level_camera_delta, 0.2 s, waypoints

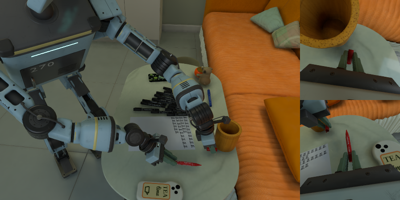R 90 755 509, 74 67 -8, -12 1 -99, 13. L 262 763 574, 37 93 -5, -10 -1 -100, 16. Camera 802, 0 65 76, 100 0 0

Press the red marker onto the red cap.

R483469501511501501487 L486473489489500504484
